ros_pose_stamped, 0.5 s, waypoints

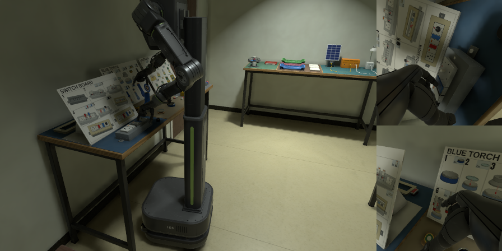R 295 -197 171, 1 59 -80, 100 -5 -2, 61, tips 13 -11 103, 13 89 104, 5 37 62, -8 33 56, -18 33 50. L 147 136 55, 13 50 -85, -98 18 -4, 40, tips 12 -4 104, 10 -76 104, 6 -37 62, -8 -34 55, -18 -33 50. Base. Camera -351 1301 567, 19 -90 -40, -98 -21 -1
right_pose: {position: {x: 0.2948, y: -0.1974, z: 0.1708}, orientation: {x: -0.692, y: -0.651, z: -0.219, w: 0.223}}
right_gripper: {position: 0.0609}
right_thumb: {thumb_x: 0.0127, thumb_y: -0.0106, thumb_z: 0.1032}
right_index: {index_x: 0.0126, index_y: 0.0889, index_z: 0.1038}
right_middle: {middle_x: 0.0050, middle_y: 0.0369, middle_z: 0.0623}
right_ring: {ring_x: -0.0085, ring_y: 0.0335, ring_z: 0.0558}
right_little: {little_x: -0.0179, little_y: 0.0329, little_z: 0.0502}
left_pose: {position: {x: 0.1467, y: 0.1359, z: 0.0547}, orientation: {x: -0.621, y: 0.736, z: 0.158, w: 0.219}}
left_gripper: {position: 0.0398}
left_thumb: {thumb_x: 0.0124, thumb_y: -0.0043, thumb_z: 0.1042}
left_index: {index_x: 0.0098, index_y: -0.0765, index_z: 0.1041}
left_middle: {middle_x: 0.0056, middle_y: -0.0370, middle_z: 0.0619}
left_ring: {ring_x: -0.0080, ring_y: -0.0337, ring_z: 0.0554}
left_little: {little_x: -0.0177, little_y: -0.0325, little_z: 0.0503}
base: {forward: 0.0000, left: 0.0000, turn_left: 0.000}

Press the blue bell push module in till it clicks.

right_pose: {position: {x: 0.3077, y: -0.1724, z: 0.1604}, orientation: {x: -0.692, y: -0.651, z: -0.219, w: 0.223}}
right_gripper: {position: 0.0514}
right_thumb: {thumb_x: 0.0128, thumb_y: -0.0043, thumb_z: 0.1046}
right_index: {index_x: 0.0126, index_y: 0.0819, index_z: 0.1048}
right_middle: {middle_x: 0.0050, middle_y: 0.0369, middle_z: 0.0622}
right_ring: {ring_x: -0.0086, ring_y: 0.0335, ring_z: 0.0554}
right_little: {little_x: -0.0177, little_y: 0.0329, little_z: 0.0501}
left_pose: {position: {x: 0.1458, y: 0.1370, z: 0.0611}, orientation: {x: -0.617, y: 0.741, z: 0.170, w: 0.205}}
left_gripper: {position: 0.0416}
left_thumb: {thumb_x: 0.0124, thumb_y: -0.0013, thumb_z: 0.1041}
left_index: {index_x: 0.0178, index_y: -0.0743, index_z: 0.1067}
left_middle: {middle_x: 0.0057, middle_y: -0.0368, middle_z: 0.0614}
left_ring: {ring_x: -0.0081, ring_y: -0.0340, ring_z: 0.0552}
left_little: {little_x: -0.0180, little_y: -0.0331, little_z: 0.0497}
base: {forward: 0.0001, left: 0.0000, turn_left: 0.000}
